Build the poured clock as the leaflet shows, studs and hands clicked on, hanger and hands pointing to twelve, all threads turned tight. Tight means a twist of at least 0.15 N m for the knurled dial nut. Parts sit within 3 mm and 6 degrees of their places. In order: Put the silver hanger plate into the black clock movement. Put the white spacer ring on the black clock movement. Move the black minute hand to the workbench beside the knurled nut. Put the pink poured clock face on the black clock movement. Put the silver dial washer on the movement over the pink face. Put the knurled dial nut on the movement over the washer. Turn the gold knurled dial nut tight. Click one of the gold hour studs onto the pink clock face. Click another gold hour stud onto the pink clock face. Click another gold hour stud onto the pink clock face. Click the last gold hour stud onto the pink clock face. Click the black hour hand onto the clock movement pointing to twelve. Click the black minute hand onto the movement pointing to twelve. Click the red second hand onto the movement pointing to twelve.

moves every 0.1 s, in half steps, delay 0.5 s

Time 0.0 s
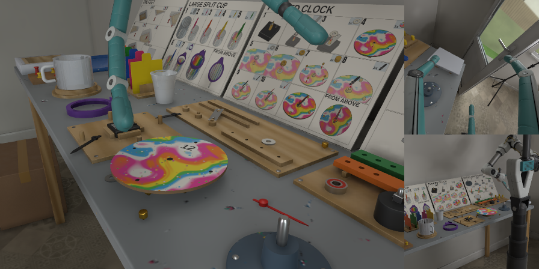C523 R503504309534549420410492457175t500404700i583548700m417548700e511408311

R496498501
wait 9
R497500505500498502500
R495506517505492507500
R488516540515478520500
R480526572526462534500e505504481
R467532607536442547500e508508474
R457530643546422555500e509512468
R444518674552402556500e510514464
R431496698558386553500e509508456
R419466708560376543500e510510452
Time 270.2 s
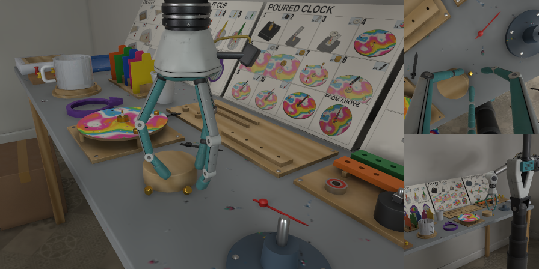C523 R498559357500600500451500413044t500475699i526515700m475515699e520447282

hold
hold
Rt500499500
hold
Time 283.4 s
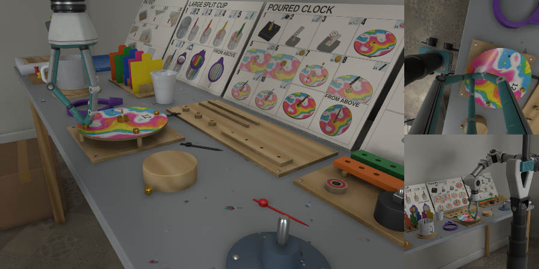C523 R444556407500600500596500529000t500496700i504503700m495503700e499439355

R531396454505474495500t500491500m493504500
R553408426507466495500
R571430403507462495500e558436375
R583458387507460493500e560450360
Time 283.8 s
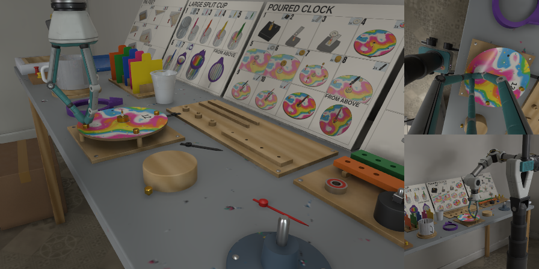C523 R444553407500600500595500530000t500494699i505504699m494503700e499436353

R587476378507458493500e556466349
R589490376507456491500e550474340
R589498376505454491500e542486335
R587510378505456491500e533494330
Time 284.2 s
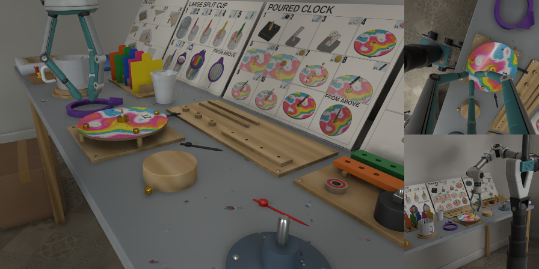C523 R451539398502600504590496544016t500485699i512507700m488507700e506425341

R584524383504456489500e527514331
R576552394504458489500e525562336
R562578409504460489500e522598350
R544602434504464489500e517610394
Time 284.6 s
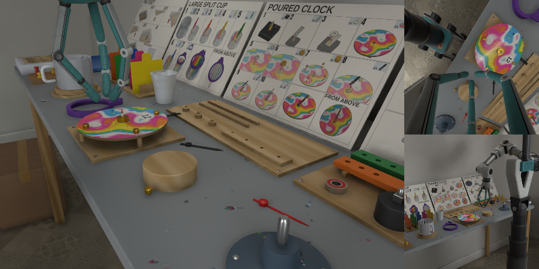C523 R465536380505599509577490563017t500485699i512508700m487507700e514420317

R527610457503470491500
R513598480503480493500
R503580491501488496500e503576481
R498550498e503556481
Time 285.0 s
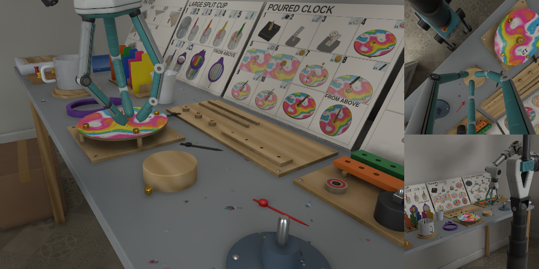C523 R477541365507599513562485577017t500485699i512508700m487507700e517422298

hold
hold
R498500500500500498500
hold
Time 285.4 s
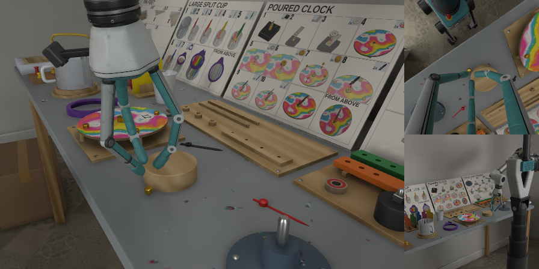C523 R482558358508598516549481585017t500485699i512508700m487507700e520440286

hold
R496504503
R496512503
R496516503500498500500
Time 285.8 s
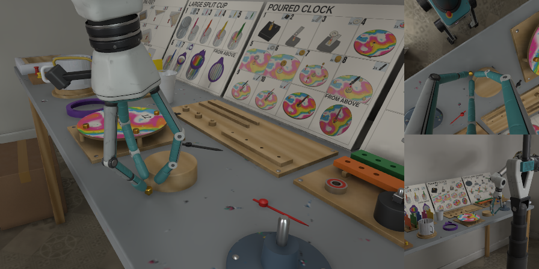C523 R482561358509598517548481586017t500485699i512508700m487507700e520445284

R496518503
R496516503
R496512503
R496508501
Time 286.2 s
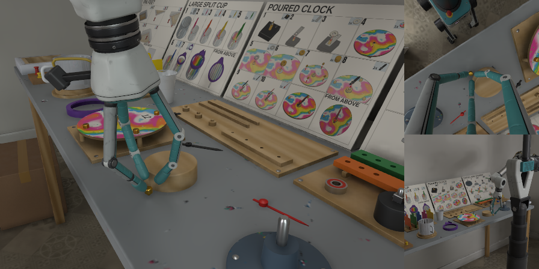C523 R482562358509598517548481586017t500485699i512508700m487507700e520445285

hold
hold
hold
hold
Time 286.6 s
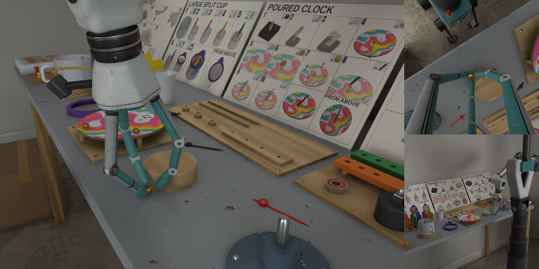C523 R482565358509598517547481586017t500485699i512508700m487507700e520447286

Rt500505500i495497500m504497500
hold
Rt500505500i495497500m505497500
Rt500502499i496497498m504498498
Rt500506497i490494495m509495496
Rt500511496i485491493m515492494
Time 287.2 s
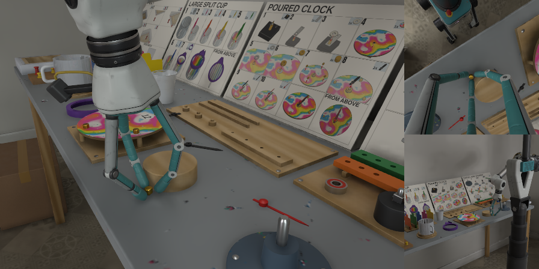C523 R482566358509598517547481586016t500486699i512507700m488507700e520447286

Rt500512495i484491493m516491493
hold
hold
hold
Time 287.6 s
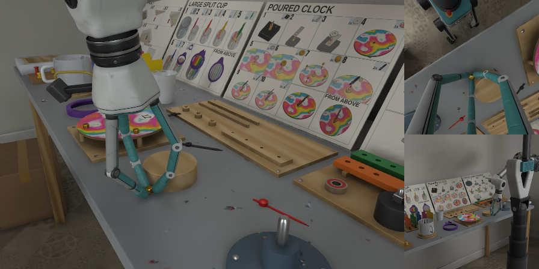C523 R482566358509598517547481586009t500489700i509505700m490505700e520447286

R498476502
R497454505
R491422520498500500500
R482402537496500501500
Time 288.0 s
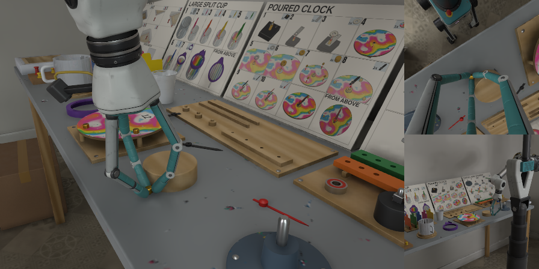C523 R482566358509598517547481586007t500490698i508505699m491505699e520447286

R471406568494500503500
R459420598492500503500e499458602
R451448620490500504500e496474633
R443468631491500506500e485486653
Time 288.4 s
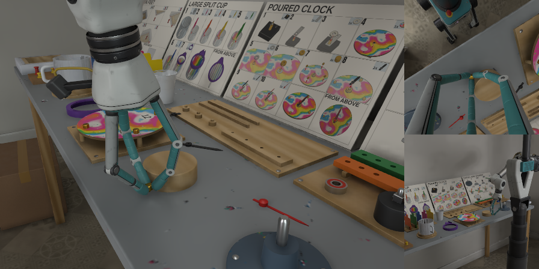C523 R482562358509598517547481586007t500490698i508505699m491505699e520444286

R439486636491500506500e478504650
R438492638493500505500e470514647
R440496640493500505500e462524640
R440496640493500505500e454520635
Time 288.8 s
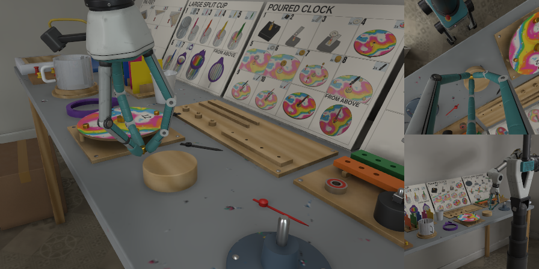C523 R478549368508599514547484587007t500490698i508505699m491505699e520437299

R440500640493500505500e447526631
R440498638492500503500
R440500640494500503500
R439504636494498503500
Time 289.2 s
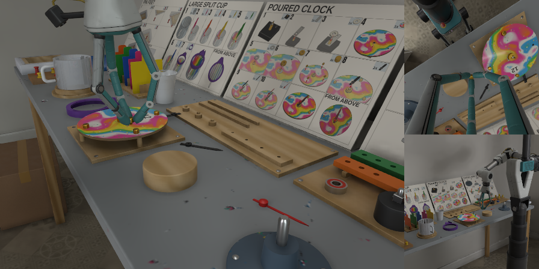C523 R470546389505600508547490587007t500490698i508505699m491505699e516438323

R444510629494500503500
R450520614496500503500
R461530585498500502500t500510497
R475538555
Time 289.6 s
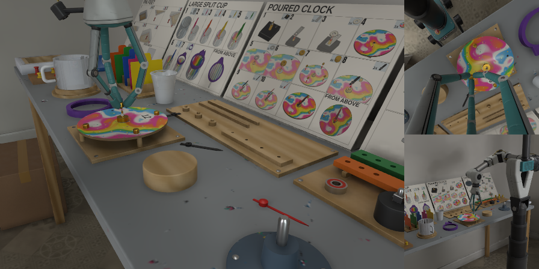C523 R461546410503600504548496588007t500490698i508505699m491505699e507442344

R487530529
hold
hold
hold
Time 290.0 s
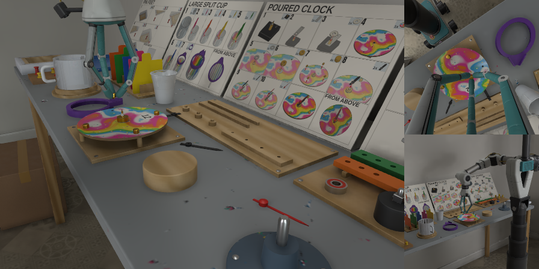C523 R454548427501600500548499588007t500490698i508505699m491505699e498447356

hold
R498508498
R498514500
R498522500
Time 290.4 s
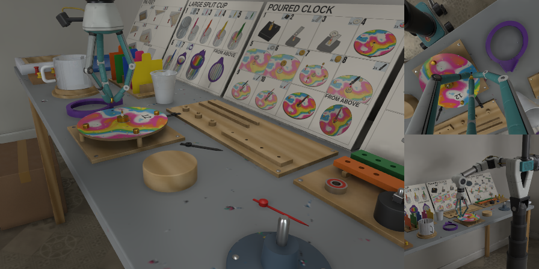C523 R451553434500600500547500588007t500490699i508505699m491505699e493451362

R496522501
R496520499
R496516499
R498510500
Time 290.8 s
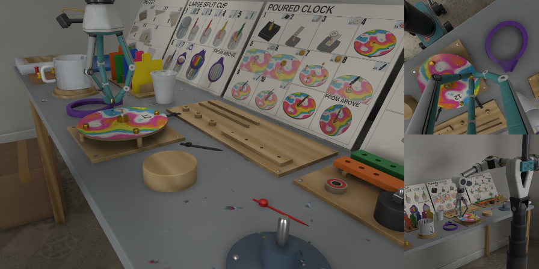C523 R451554434500600500547500588007t500490699i508505699m491505699e493452361

hold
hold
hold
Rt500506498i493496497m508495497
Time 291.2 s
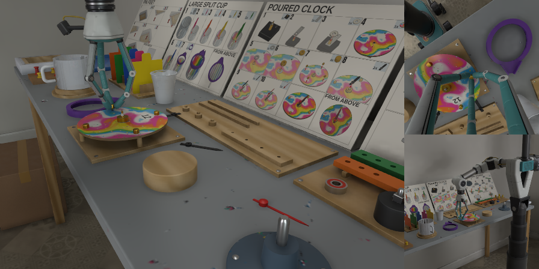C523 R451557434500600500547500588007t500490699i508505699m491505699e492454362

Rt500501500i500500501m501500500
Rt500499500i501501500m499501500
Rt500499500i501501500m499501500
Rt500498500i502501500m499501500
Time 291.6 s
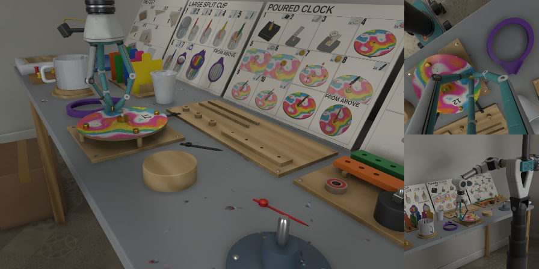C523 R451558434500600500547499588007t500489699i508504699m491504699e492454362

Rt500498500i503502500m498502500
Rt500497500i503502500m497502500
Ri503502500m497502500
hold
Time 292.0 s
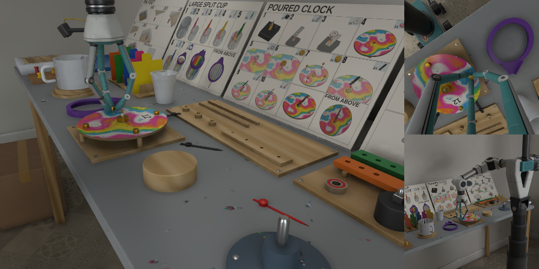C523 R451558434500600500547499588011t500487699i509505699m489505699e492454362

hold
hold
R498496500
R498492500t500499500
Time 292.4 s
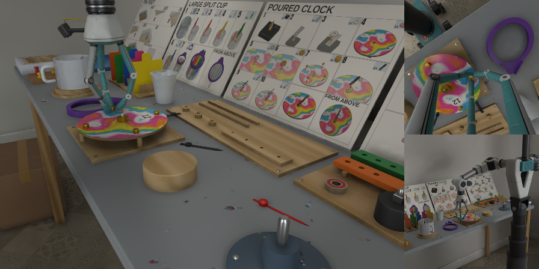C523 R451558434500600500547499588017t500485699i512507699m487507699e492454362

R498486500
R498482498t500501500i501501500
R498482498t500501500
R498486498
Rt500499500
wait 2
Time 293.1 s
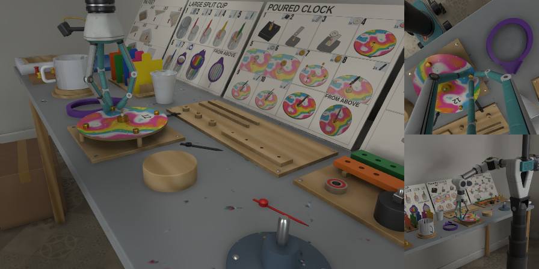C523 R451557434500600500547499588018t500484699i513508699m486507699e492454362

hold
Rt500504500i497498500m504499500
hold
Rt500504500i497498500m504498500
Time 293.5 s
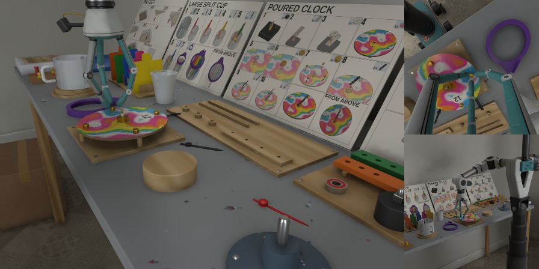C523 R451555434500600500547499588019t500484699i513508699m486507699e493453362

Rt500504500i497498500m503498500
R498500500t500504500i497498500m503498500
R498504500t500504500i497498500m503498500
R498508500t500504500i497498500m503498500
R496510501t500504500i497498500m503498500
R496512501t500504500i497498500m503498500
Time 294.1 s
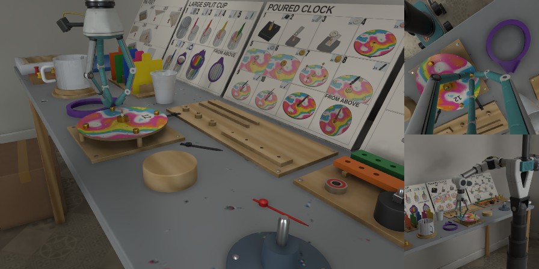C523 R451555434500600500547499588010t500489699i510506699m491506699e493453361

R498512500i496498500m504498500
R498516500t500502499i497498498m504498498
R498520500t500507497i490494496m510494496
R498520500t500512495i485491493m516491493
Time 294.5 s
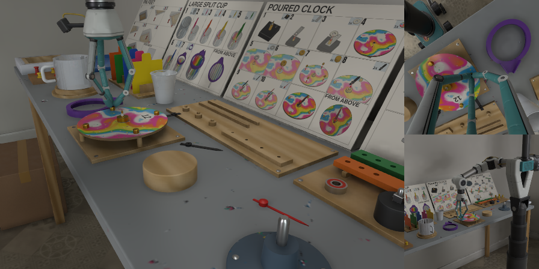C523 R451556434500600500547500588001t500494699i506504699m494504699e493453362

Rt500513496i484490493m517490493
R498500502
hold
hold
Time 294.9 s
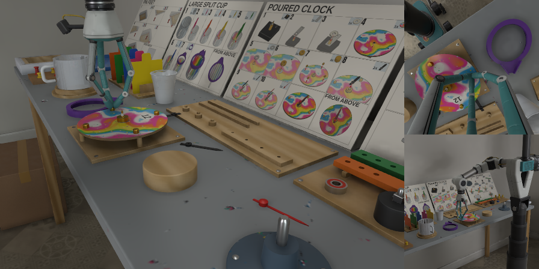C523 R451557434500600501547499588000t500494699i506504699m494504699e492454362

hold
hold
hold
R507490503500500500500
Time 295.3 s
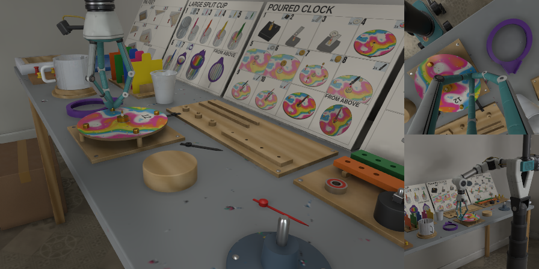C523 R451557434500600500547499588000t500495699i505504699m495504699e492454362

R517478507
R534472511
R547470514
R551478516
R540486512
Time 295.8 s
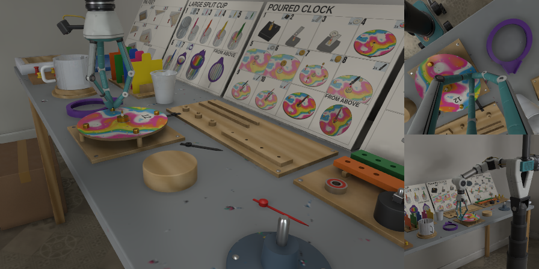C523 R451556434500600500547500588000t500495699i505503699m495503700e492454362

R526490508
hold
hold
hold
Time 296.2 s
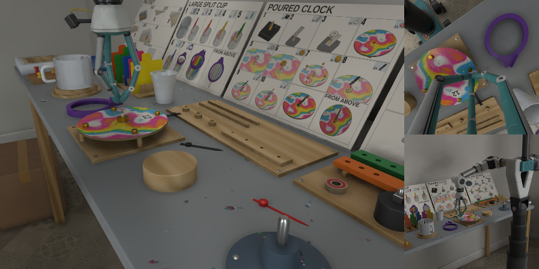C523 R457553436500600500547500588000t500495699i505502699m496503699e494452360

Rt500509496i489494495m511493495
Rt500504499i495497499m505497498
Rt500503499i496498499m504498498
Rt500490503i507505503m493505503
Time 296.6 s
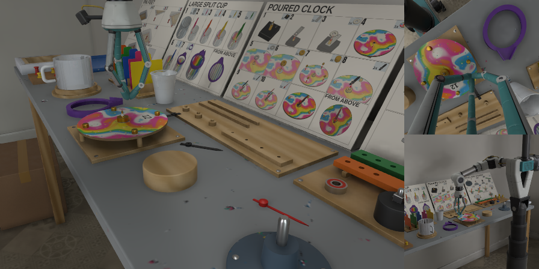C523 R460552436500600500547500588000t500495699i505502699m496503699e495452359

Rt500469506i527516506m473516506
Rt500437505i562536504m438536504
Rt500437500i556532499m434538497
Rt500453495i543524493m455525493
Rt500473494i522512494m481510494
hold
Rm498501499
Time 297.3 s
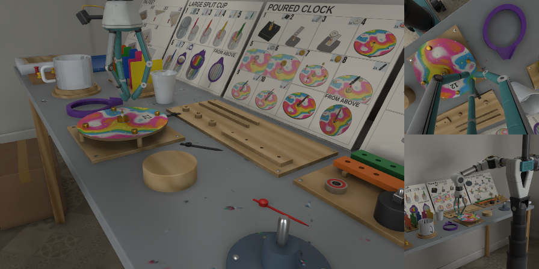C523 R461552436500600500547500588046t500470705i525515705m476515705e495452359

R498500500500502500500t500502500i498499500m502499500
R509500503500514500500t500508500i493496500m507496500
R519502507500530500500t500511500i490494500m510494500
R532502511500546500500t500511500i491495500m510494500
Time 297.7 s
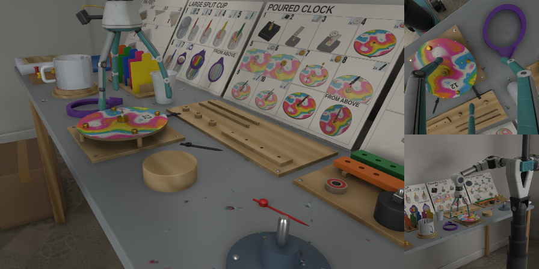C523 R461552436500600500547500588175t500406701i581547700m418547700e495452359

R540504512500560500500t500511500i491495500m510494500
R542504511500566500500t500511500i491495500m510494500
R542506511500570500500t500510500i491495500m510494500
R538506512500570498500t500510500i491495500m510494500
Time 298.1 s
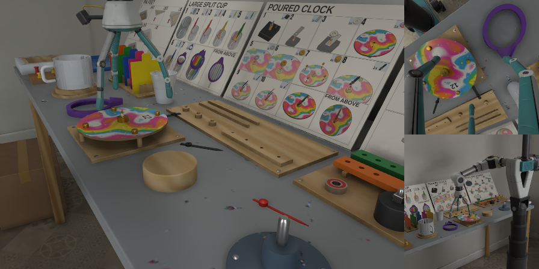C523 R461552437500600500550500587165t500411700i577544700m423544700e495452359

R538506512500572498500t500510500i491495500m510494500
R536506510500572498500t500510500i491495500m510494500
R536508510500572500500t500510500i491495500m510494500
R534510511500572500500t500511500i490494500m510494500
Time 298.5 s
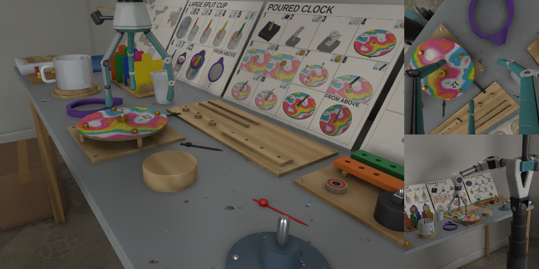C523 R466552438500600500570500571138t500425700i566538700m435537700e495453359

R534512511500570500500t500511500i490494500m510494500
R532514511500570498500t500511499i490494499m511494493
R532516509500570498500t500512490i490494492m511494483
R530520509502572498500t500512479i490494481m510495472
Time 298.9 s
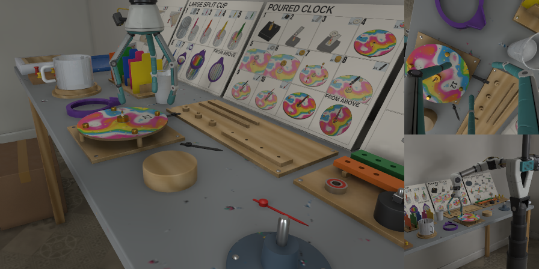C523 R473554440500600500593500536106t500440700i553530700m450528700e495454358

R530524509502572500500t500512471i490494472m509495477
R528530508502572500500t500511480i491495478m508495487
R524536508500568500500t500511491i491495489m508495497
R517540505500560498500t500510498i492495497m505497499
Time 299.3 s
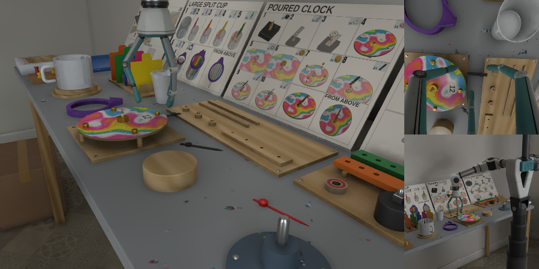C523 R478556441500600499600500503079t500453700i541524700m463521698e495456359

R509540505500548498500t500506499i495497499m505498499
R502536502500532498500t500505500i495497500m505498500
R500530500t500501500i499500500m501500500
R500520500t500503499i496498499m502498499
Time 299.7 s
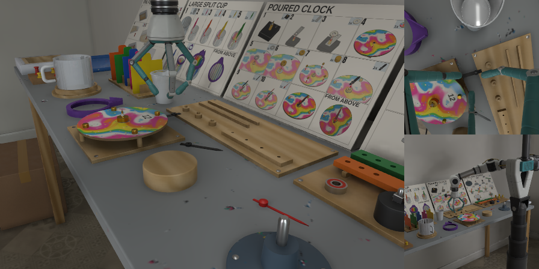C523 R484560443500600500592500461041t500473668i524514669m478512668e494459359

Rt500502500i498499500m501499500
Rt500502499i498499499m502498499
Rt500504498i495497497m506497497
Rt500500501i499500500m500500501
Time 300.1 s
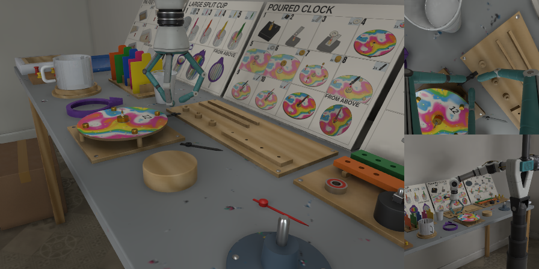C523 R486566443500600499580500440024t500482667i517509668m485509668e492463360

hold
Ri502501502
R496504501502498500500
R496510501502494500500
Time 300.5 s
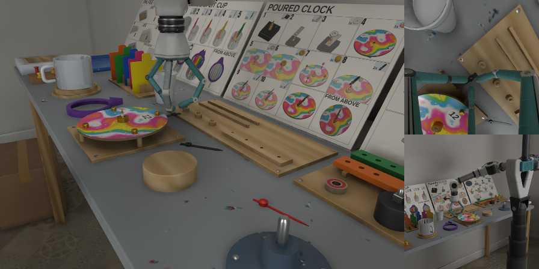C523 R486568443500600499579499438019t500484666i514508667m487508667e492464360

R494516501
R496516501500494500500
R496514501
R496512501
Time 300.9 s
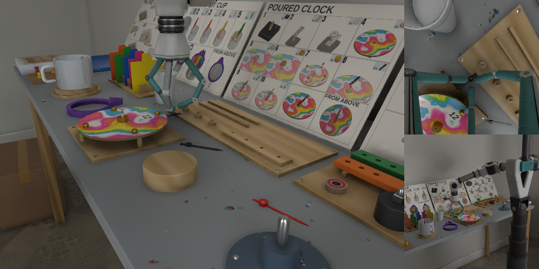C523 R486568443500600499579500438019t500484668i513508667m486508668e492464360

R496508501500498500500
hold
R498500500
hold
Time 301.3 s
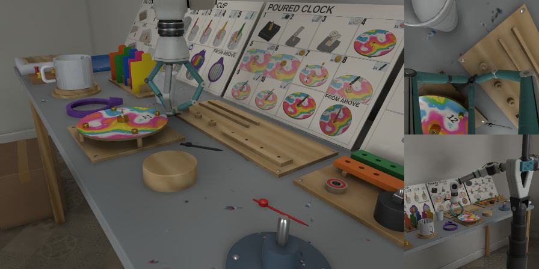C523 R486571443500600500580500441019t500484668i514508667m486508668e491466361

hold
Rt500503500i498499500m503498500
Rt500505500i496497500m505497500
Rt500505500
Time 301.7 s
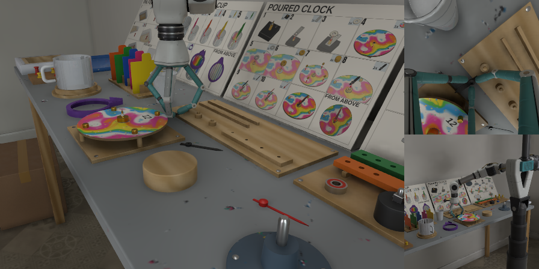C523 R486572444500600500581500441019t500484668i513508667m486508668e491467361

Rt500505499i496498500m505497499
Rt500500499i496498500m500500499
Rt500501499i499500500m501499499
Rt500504498i496498497m505496496
Rm506496496
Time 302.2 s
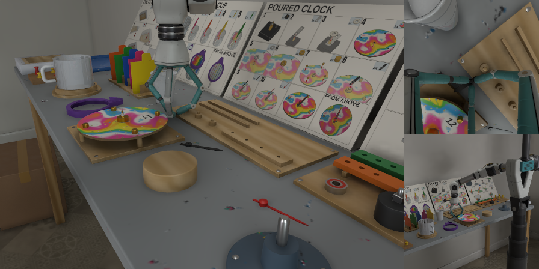C523 R486572444500600500581500442012t500488668i511506667m490506668e491467361

Rt500504498
Rt500504498i496497497m506496497
Ri495497497m507496497
Rt500505498i494496497m508495496
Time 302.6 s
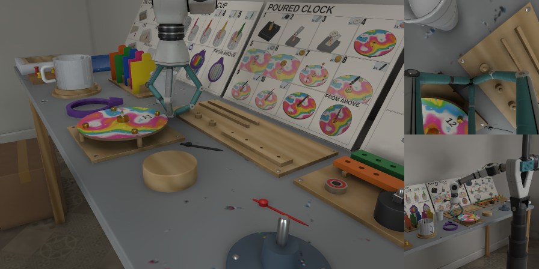C523 R486572444500600500581500441008t500490667i508505667m490506668e491467361

Rt500506497i493496496m508495495
Rm509494495
Rt500507496i492495495m510494494
R496496501500502500500i491495494m511493493
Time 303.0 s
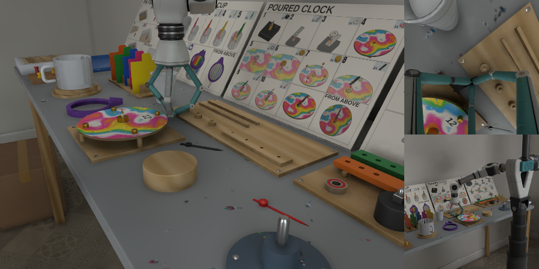C523 R486572444500600500581500442007t500491666i508505667m491506667e491467361

R496480501500514500500
R496458499500532500500e510470498
R493440493500564500500
R488432488500594498500
